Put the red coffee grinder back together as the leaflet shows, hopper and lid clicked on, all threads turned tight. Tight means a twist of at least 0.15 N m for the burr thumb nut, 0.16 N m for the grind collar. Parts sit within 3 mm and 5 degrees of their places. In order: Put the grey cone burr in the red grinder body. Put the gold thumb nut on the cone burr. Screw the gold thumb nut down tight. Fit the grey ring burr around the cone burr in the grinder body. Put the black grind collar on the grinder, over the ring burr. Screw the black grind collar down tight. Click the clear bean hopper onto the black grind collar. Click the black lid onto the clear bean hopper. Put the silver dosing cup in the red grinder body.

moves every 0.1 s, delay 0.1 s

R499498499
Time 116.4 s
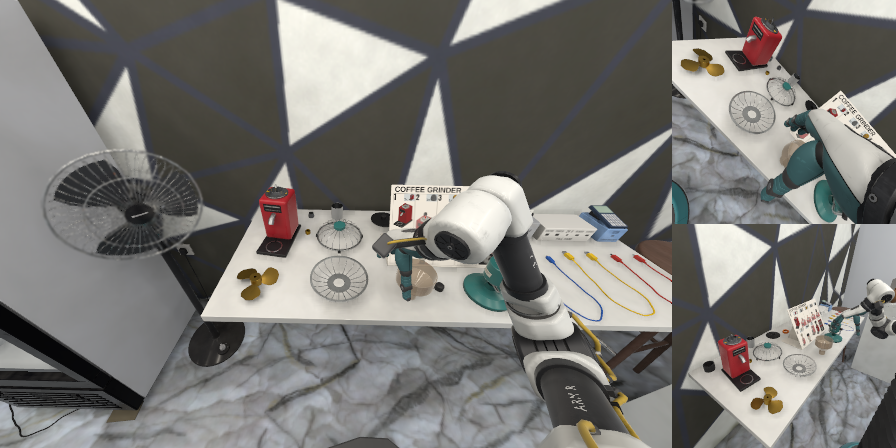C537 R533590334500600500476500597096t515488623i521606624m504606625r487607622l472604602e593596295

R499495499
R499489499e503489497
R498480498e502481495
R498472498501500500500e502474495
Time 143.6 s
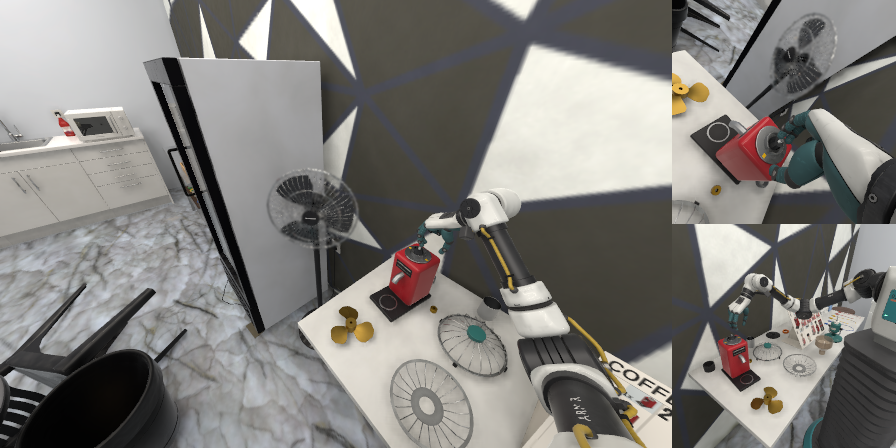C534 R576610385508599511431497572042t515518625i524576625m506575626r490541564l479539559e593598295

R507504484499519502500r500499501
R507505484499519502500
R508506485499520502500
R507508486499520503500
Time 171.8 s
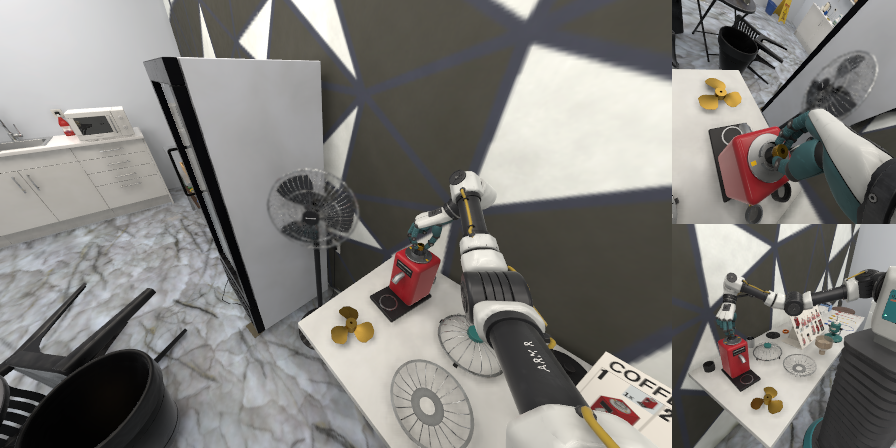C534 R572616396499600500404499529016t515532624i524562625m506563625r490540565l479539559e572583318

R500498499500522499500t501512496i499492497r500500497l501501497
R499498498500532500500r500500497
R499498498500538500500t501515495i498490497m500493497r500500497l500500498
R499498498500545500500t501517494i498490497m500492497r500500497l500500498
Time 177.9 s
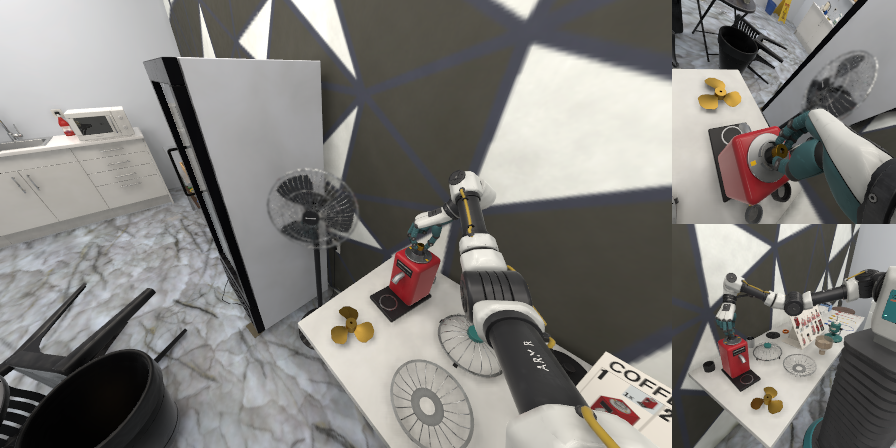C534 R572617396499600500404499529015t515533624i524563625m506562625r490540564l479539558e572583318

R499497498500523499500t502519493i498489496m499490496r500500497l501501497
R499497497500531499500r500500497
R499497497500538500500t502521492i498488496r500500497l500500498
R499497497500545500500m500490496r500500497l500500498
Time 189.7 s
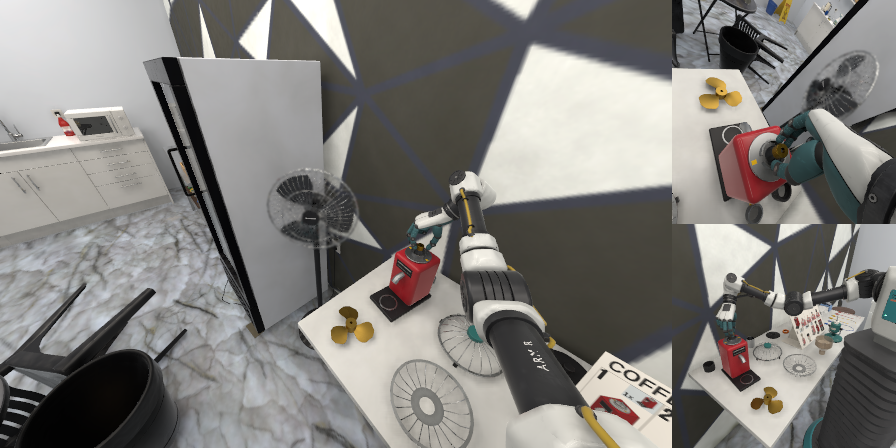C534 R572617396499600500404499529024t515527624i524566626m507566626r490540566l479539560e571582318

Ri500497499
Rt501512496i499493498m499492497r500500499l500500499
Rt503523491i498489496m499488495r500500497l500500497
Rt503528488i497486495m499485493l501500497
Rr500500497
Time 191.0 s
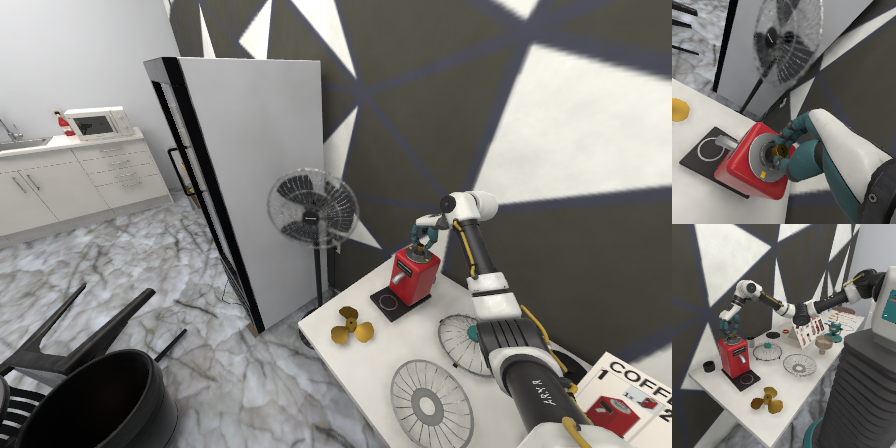C534 R571617395499600500462499592014t514533624i524561626m507563626r490540557l479541552e578604302

R499498498500555500500l500501499
R500498499499555500500r500502499
R500498499499555499500
R500498498499555499500
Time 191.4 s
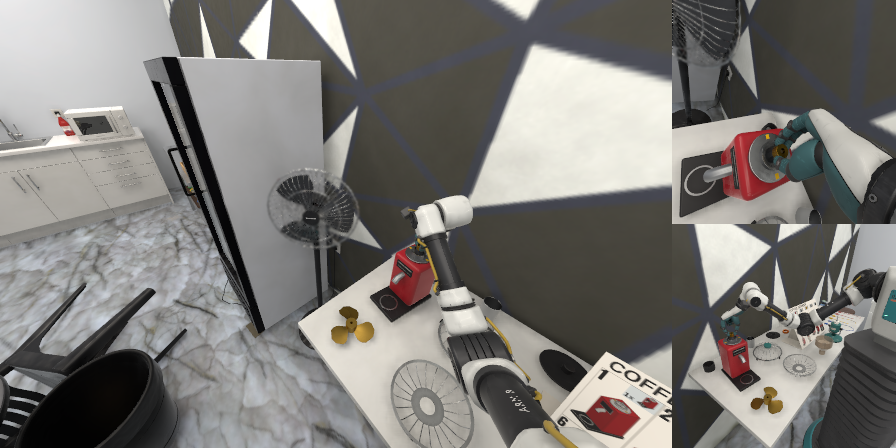C534 R571617396498600500535500594013t513533624i524560625m507563626r490542556l478542551e563610304

R501498498499555499500
R501498497499547499500t508526490i498488496m498482492
R501497497499528499500
R501497496500510499500t513525490m498482491
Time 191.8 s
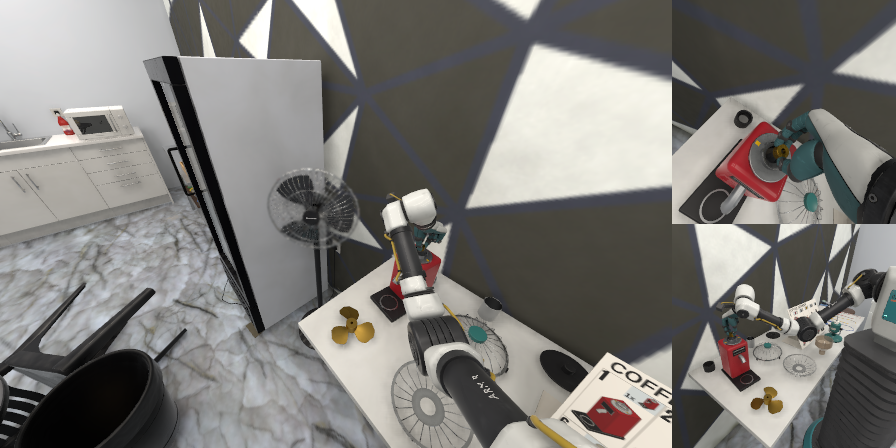C534 R571617395499600501581500559011t508535623i525558625m507563626r490543556l478542551e550607309

R502497496
hold
Rt514525490i496489495
R501497497499509500500
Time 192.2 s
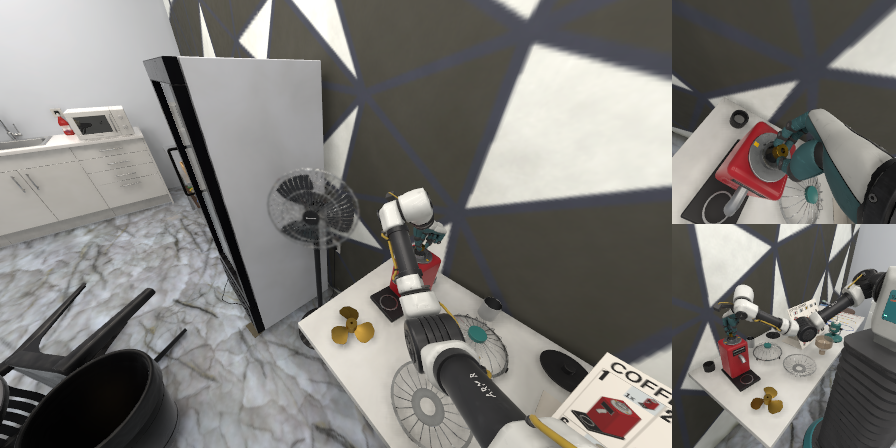C534 R571617395499600501583500556010t509535623i526558625m506562626r490543556l478542551e548606310

R501497497499518500500
R501497497499517500500t515525489i495488495m500483492
R501497497500509499500
hold
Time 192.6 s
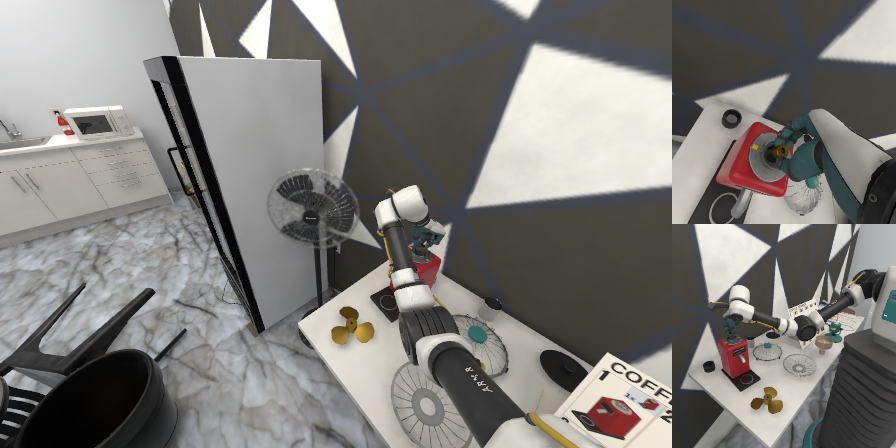C534 R571617395499600501591500541011t510535623i525559625m506562626r490543556l478542551e546604312

hold
R502497497499511500500t516526489i496486495
R501497497499520500500
R501497497499517500500
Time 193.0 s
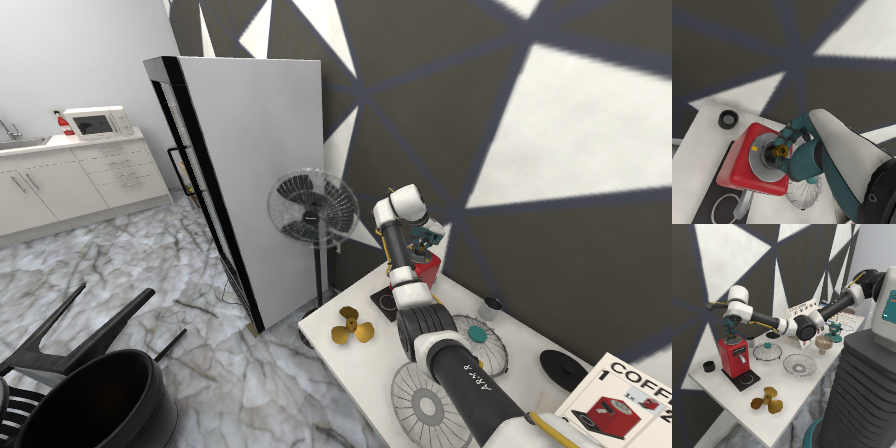C534 R571617396500600501595500532012t511534623i525560625m507563626r490543556l478542551e544603313

hold
Rt517526488i496486494
hold
hold
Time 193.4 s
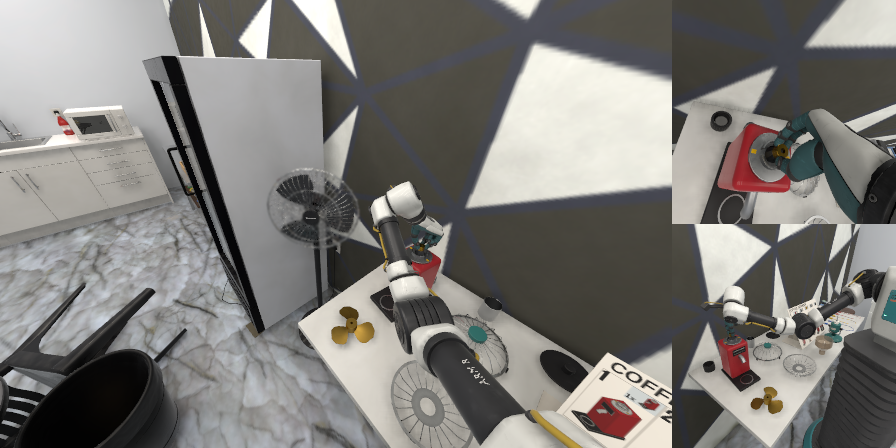C534 R571617395500600500597500523012t511534623i525560625m507563626r490543556l478542551e543599315

R501498496500512500500
R500498499500520500500
R499498502500516500500i496482493m499492496
Rm499494497
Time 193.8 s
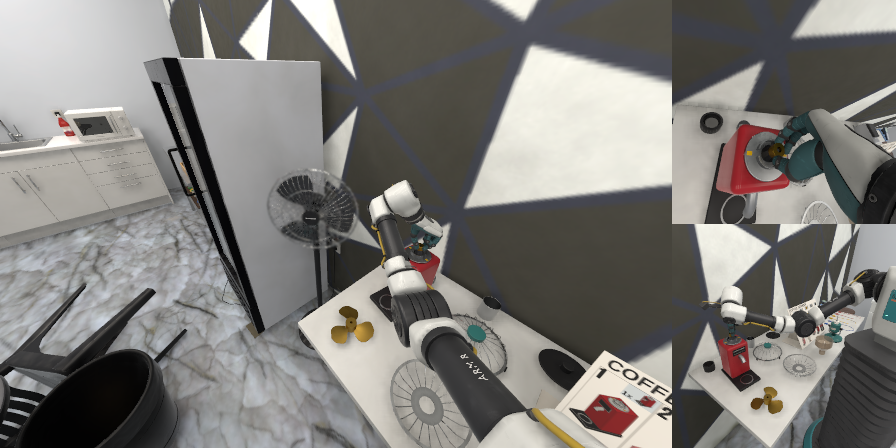C534 R571617395500600500600500505011t515533624i525562626m506555623r490543556l478542551e541595318

R500498501501502501500
R500498501
hold
Rt508514496i498490497m500497499
Rt501500500i500500501m500499500
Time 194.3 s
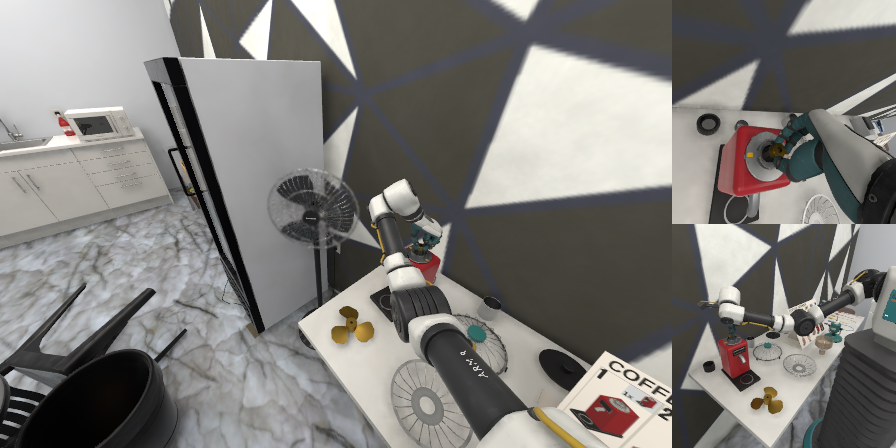C534 R571617395500600500600500503011t513533624i525562626m506556623r490543556l478542551e541595319

Rt500498500i500502500m500502500
Rt501496500i500504500m500504500
Rt502493500i499508499m500510501r500499502l500499501
Rt503493500i499506499m501512501r500499504l500499503
Rt502496500i499502499m501512501l500499503
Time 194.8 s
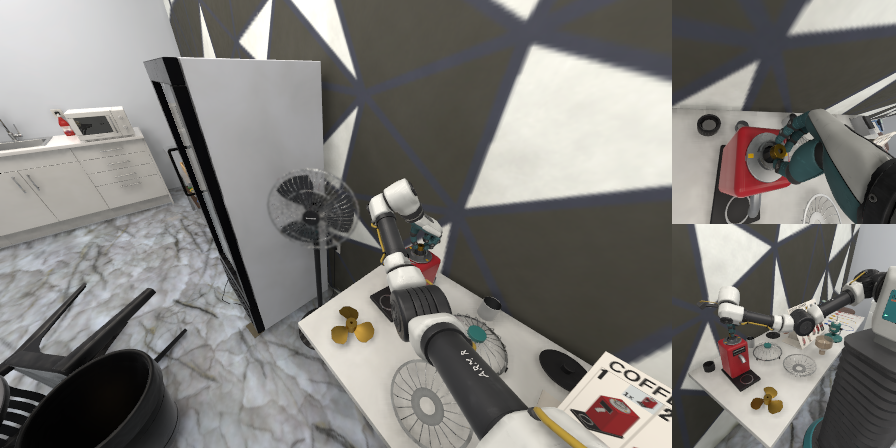C534 R571617396500600501600500503021t514528624i525567626m505561624r490542557l478542551e541594318

Rt501499500m501504501r500499506l501499506
Ri500499500
Rm500498500r500499505l501499504
Rr500500502
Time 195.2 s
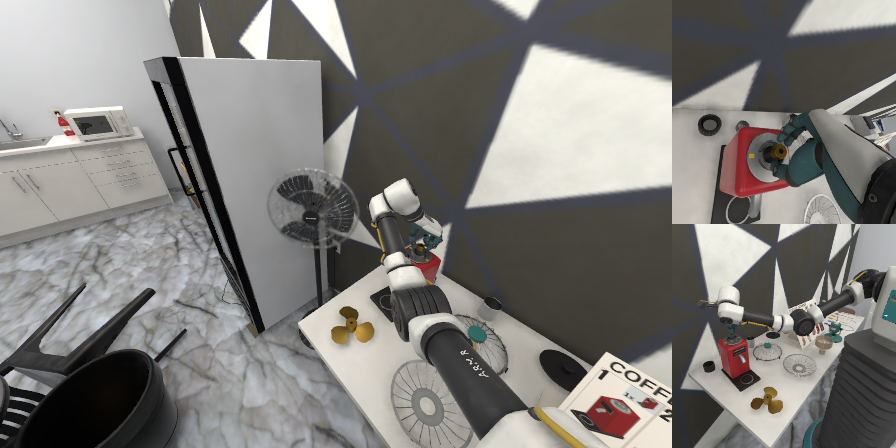C534 R571617396499600501600501503030t515524624i524569625m507570625r490541564l479540558e541594318

Rr500500502
hold
R499496499t500493500i500507500m500507500
R501485498500498500500t500484500i500516500m500516500
R504473497500496500500
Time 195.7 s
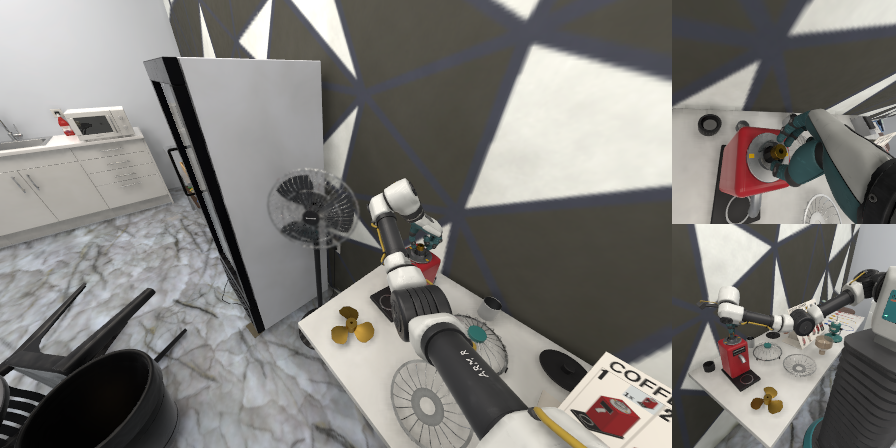C534 R571617396499600501600501503033t515523624i524571625m506571625r490540566l479539559e541594318

R513471494500490500500i500509500
R521479492500484500500
R526488491500481500500
R525490492500481500500
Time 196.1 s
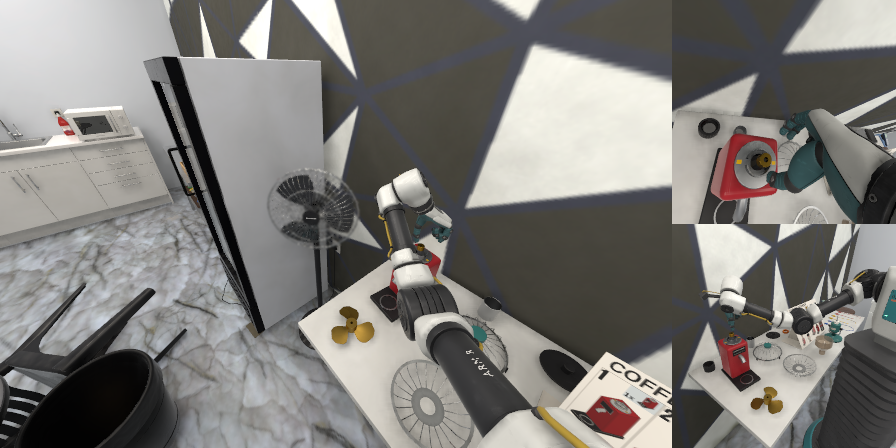C534 R578607394499600500598501520062t515508624i524585625m507585625r490540566l479539559e549596317

R522492492500481499500
R520493492500480499500
R519494493500480500500
R519494493500481500500
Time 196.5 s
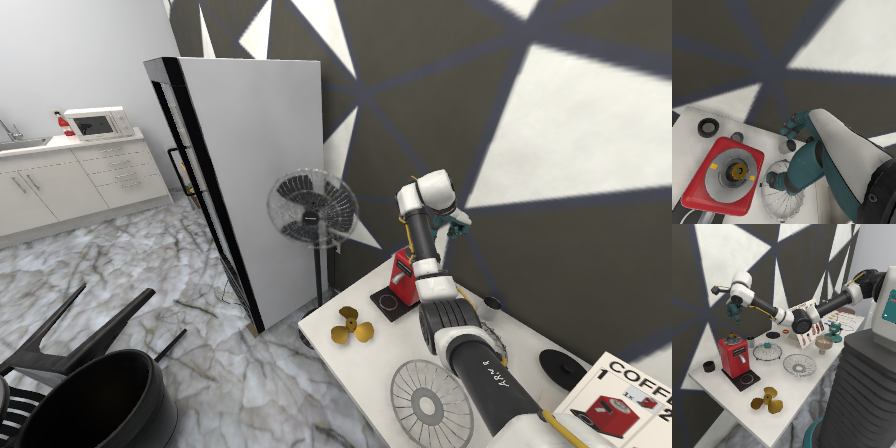C534 R587605391500600500589500545062t515508624i524585625m507585625r490540566l479539559e559601312

R520495493501481500500
R520496492501481500500
R520496492500481500500
R520497492500480500500
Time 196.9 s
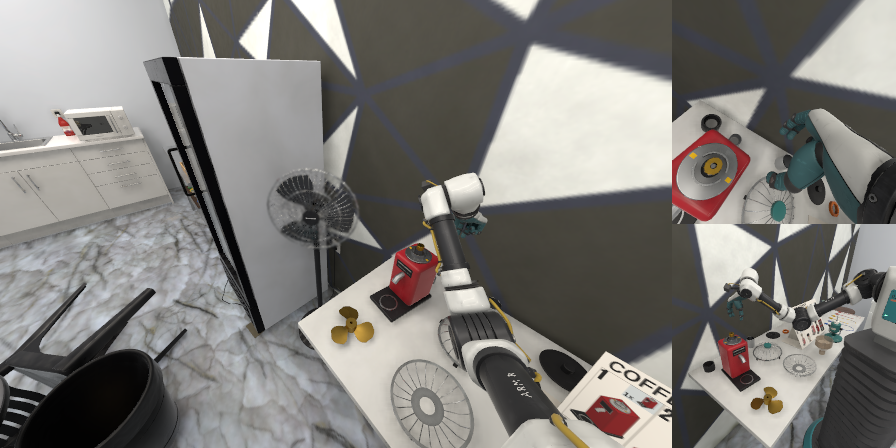C534 R594604389500600500576500565062t515508624i524585625m507585625r490540566l479539559e570602308

R522497492500481500500
R524498492501481500500
R526500491501482500500
R526503490500483500500
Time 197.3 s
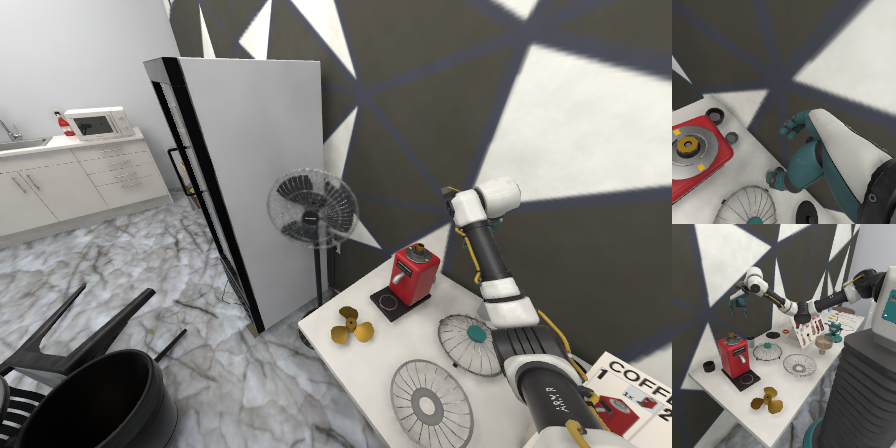C534 R604604386500600500553500585062t515508624i524585625m507585625r490540566l479539559e592598296

R518502493500489500500
hold
hold
hold
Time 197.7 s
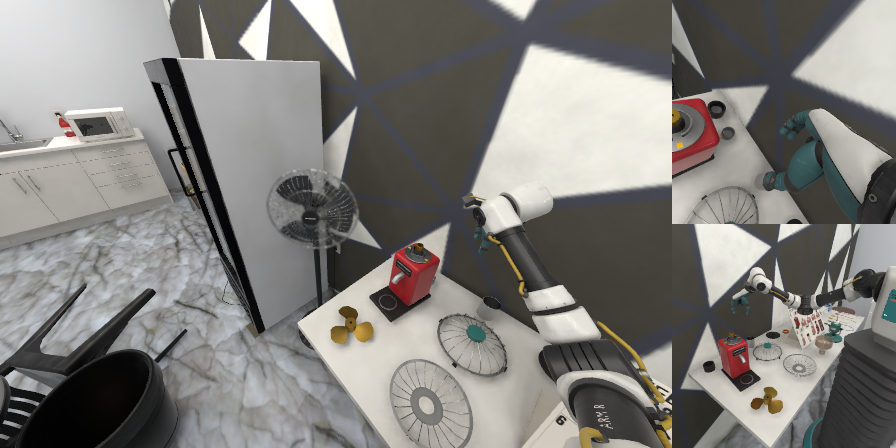C534 R610605385500600500542500591062t515508624i524585625m507585625r490540566l479539559e599595291

R499498499500500500500
hold
hold
B502501501
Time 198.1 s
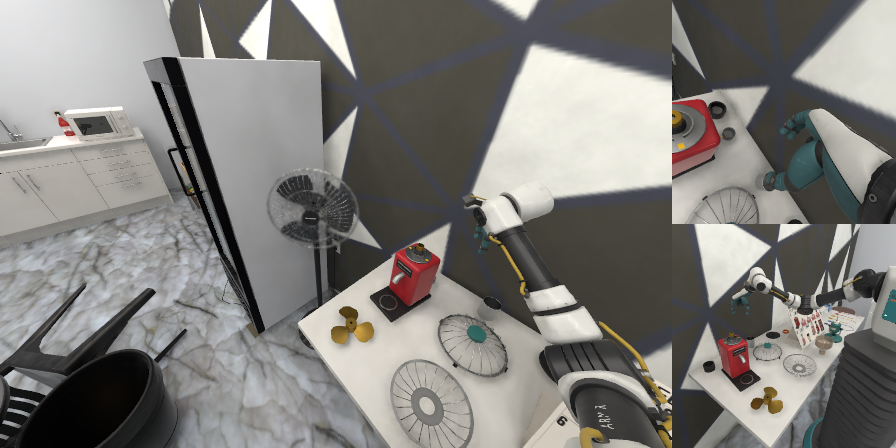C534 R610605384500600500542500591062t515508624i524585625m507585625r490540566l479539559e600594290

B508503503
B518507506
B528511509
B536515512
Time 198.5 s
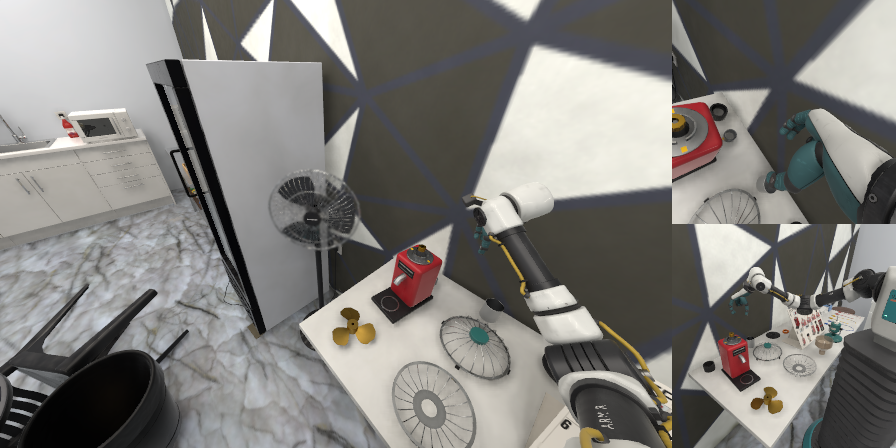C534 R610604385500600501542499591062t515508624i524585625m507585625r490540566l479539559e597595295

B542517514
B546519515
R499498500 B547519515
B547520516
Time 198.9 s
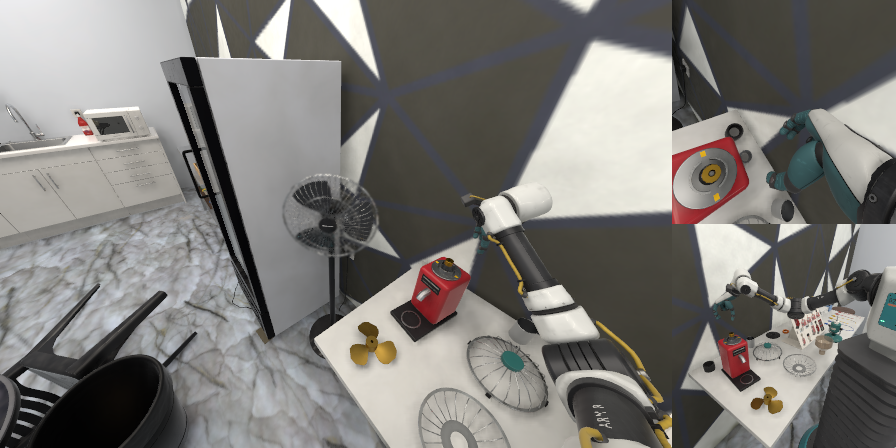C534 R610605385500600500542500591062t515508624i524585625m507585625r490540566l479539559e600595291

B545519515
B540516514
B534513512
B526510509
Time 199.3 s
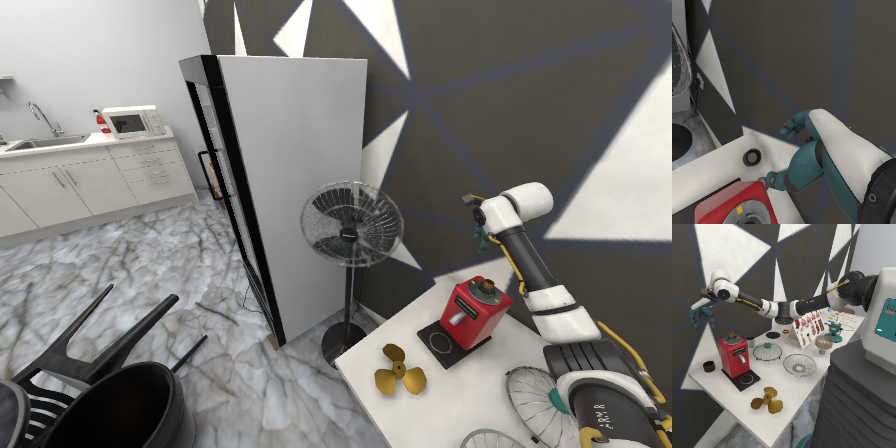C534 R610605384500600500542500591062t515508624i524585625m507585625r490540566l479539559e600594290

B517507505
hold
hold
hold
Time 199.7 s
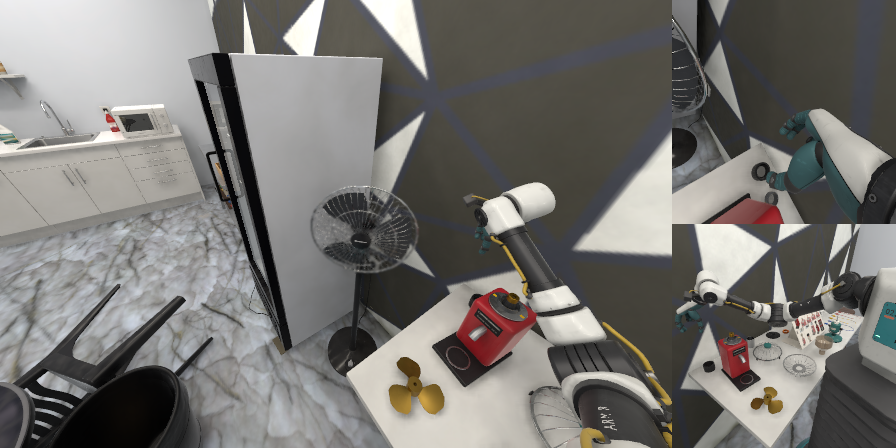C535 R611605384500600500542500591062t515508624i524585625m507585625r490540566l479539559e602594288

hold
hold
hold
hold
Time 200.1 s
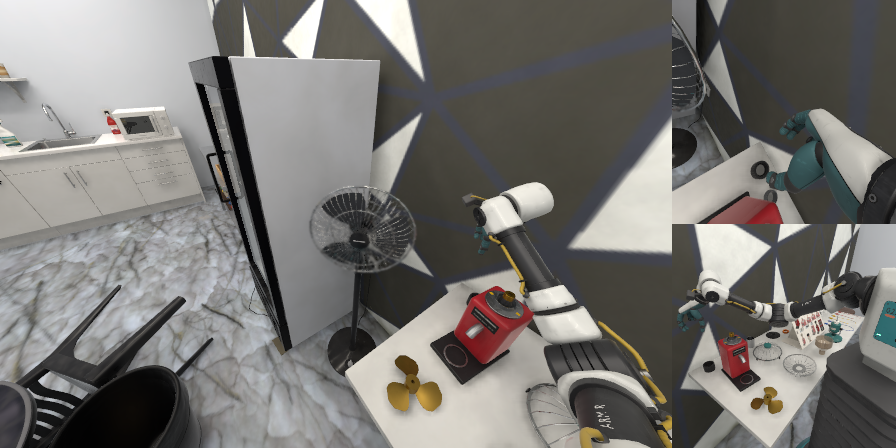C534 R610605385500600500542500591062t515508624i524585625m507585625r490540566l479539559e599595291

hold
hold
hold
R505495496500493499500
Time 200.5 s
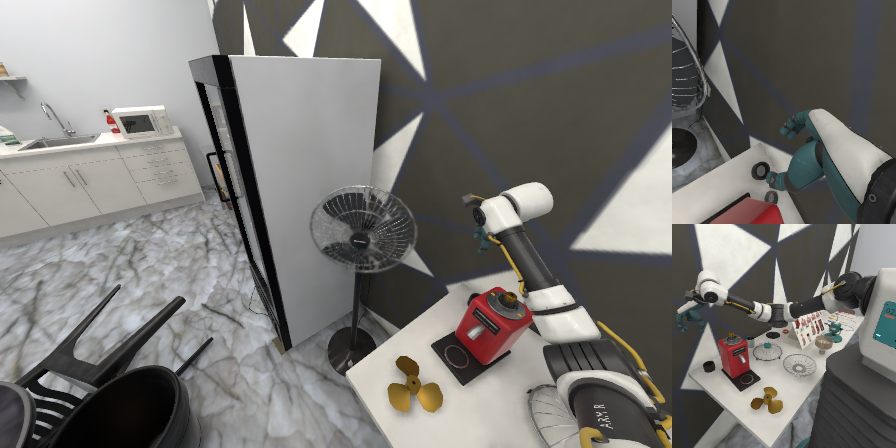C534 R610605385500600500542500591062t515508624i524585625m507585625r490540566l479539559e600595291

R510494493499486498500
R514500491498482497500
R515510491497481497500
R515516492496481497500
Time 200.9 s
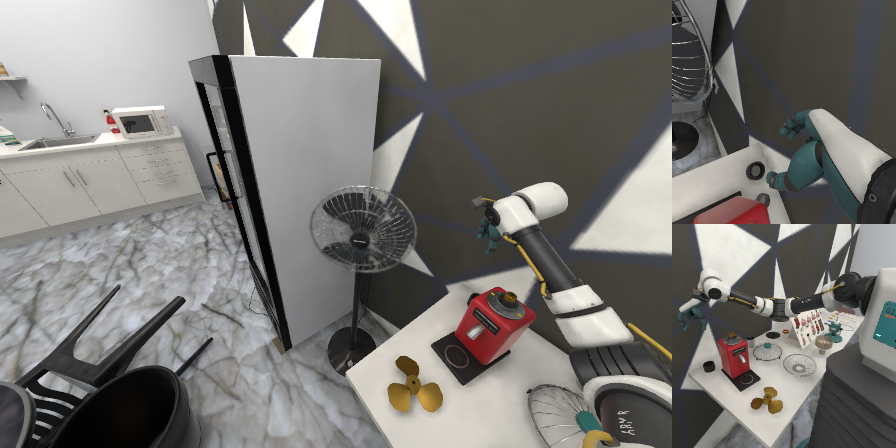C534 R614605383503600499527501596062t515508624i524585625m507585625r490540566l479539559e607589286

R513518493496482496500
R511518494496482496500
R511518494496482496500
R511517493496482495500
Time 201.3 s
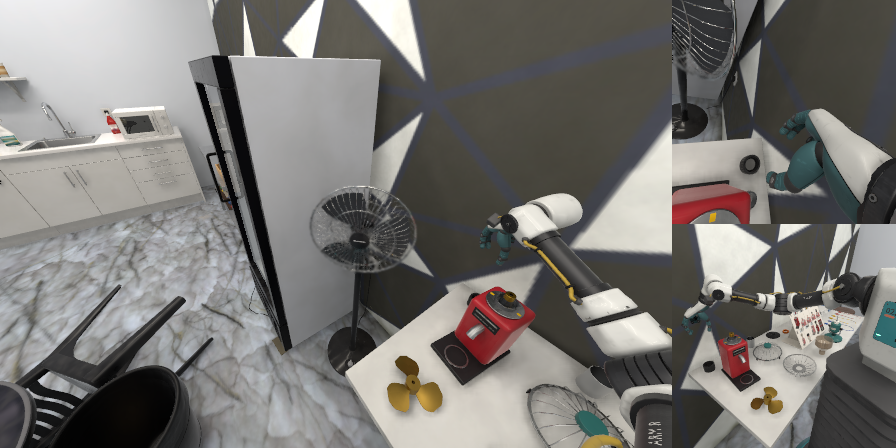C534 R620613380509599494498506600062t515508624i524585625m507585625r490540566l479539559e612584281

R511518493496482495500
R511519492496482495500
R511520492496481495500
R511520492497482495500
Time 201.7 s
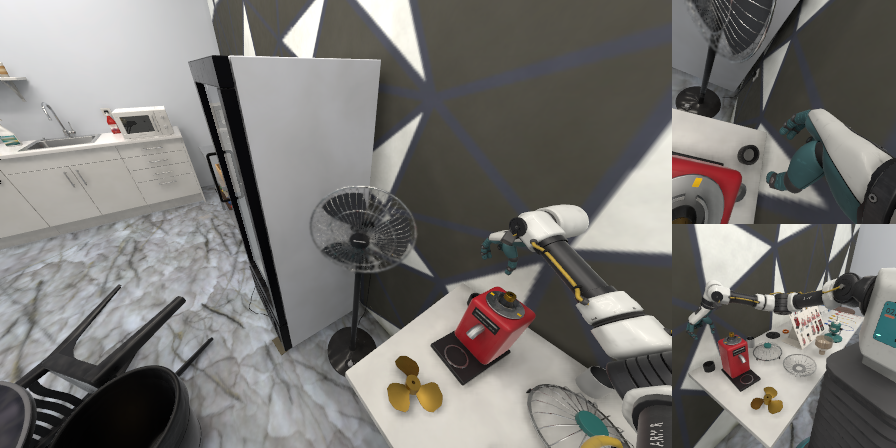C534 R626621377518598492474513596062t515508624i524585625m507585625r490540566l479539559e611585281

R512521491498481496500
R513523490499481496500
R514525488500481497500
R516529486502481498500
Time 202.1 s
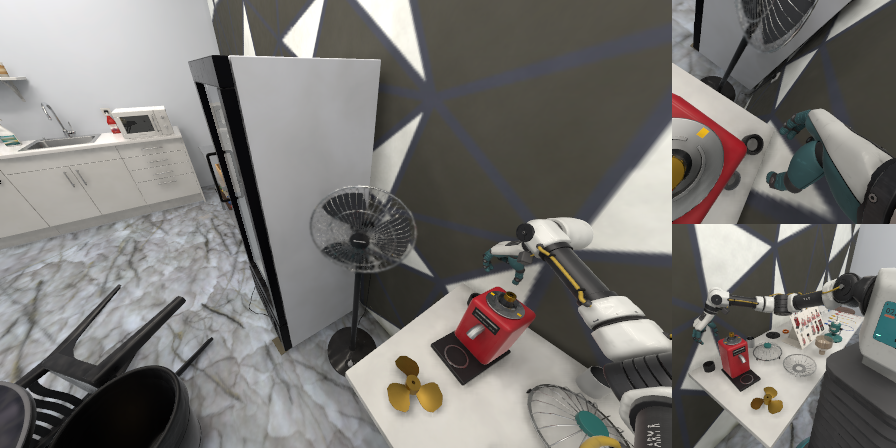C534 R631629374524597494454517587062t515508624i524585625m507585625r490540566l479539559e611586281

R518532483504482500500
R520537479506484502500
R519541475507487505500
R513543472507495506500
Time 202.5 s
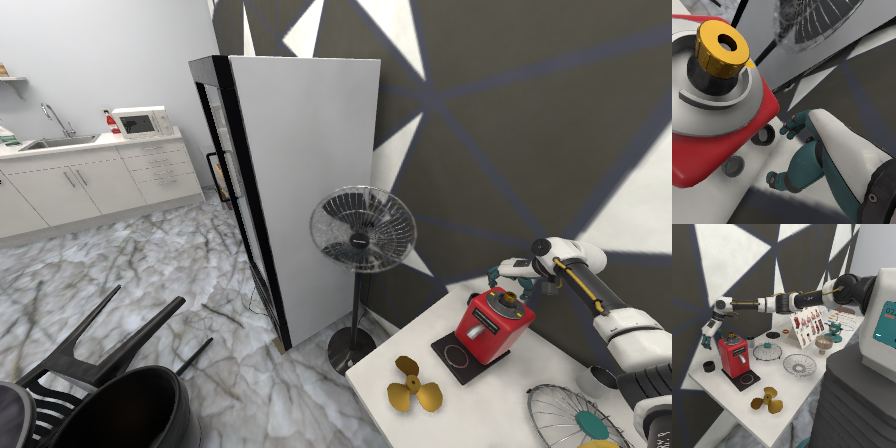C534 R638643369525597505434513574062t515508624i524585625m507585625r490540566l479539559e613585277

R506542472506504507500
R501537480504508505500
R499529492503509503500
R497518499
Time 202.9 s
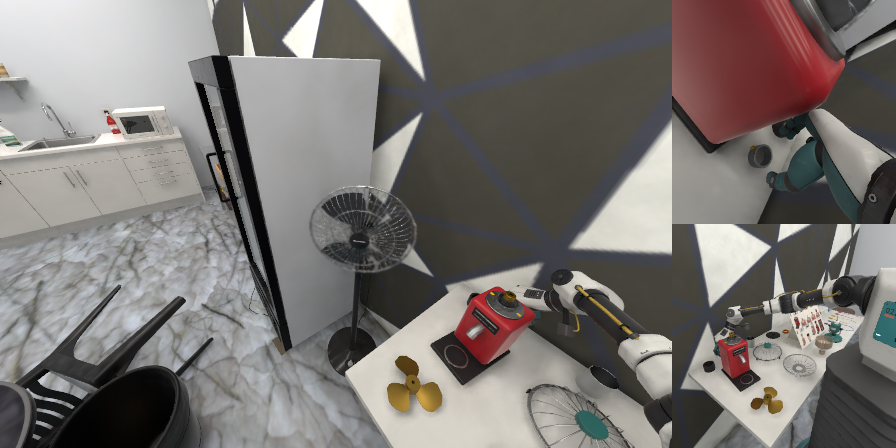C534 R642661360517598513433502575062t515508624i524585625m507585625r490540566l479539559e615586271

hold
hold
R498497499500500500500
hold
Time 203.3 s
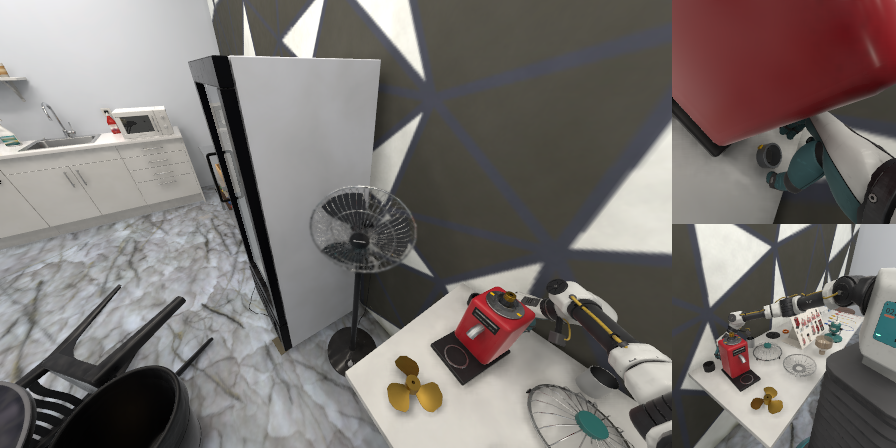C534 R642666360516598513437500578062t515508624i524585625m507585625r490540566l479539559e613590271

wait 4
R498497500
hold
hold
hold
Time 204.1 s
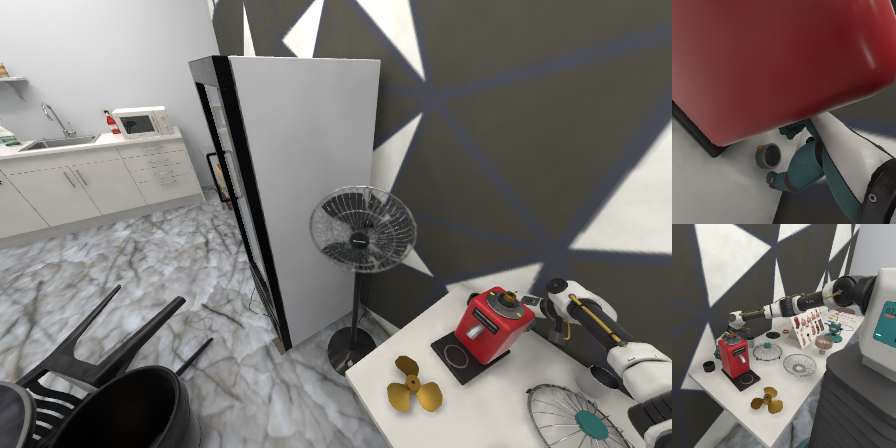C534 R642665360516598513437500578062t515508624i524585625m507585625r490540566l479539559e613590272

R499505500t500507500i500495500m500495500
R500512501
R501517502t500506500i500495500m500495500
R501515502t500504500i500495500m500495500
R499509501t500504500i500495500m500495500
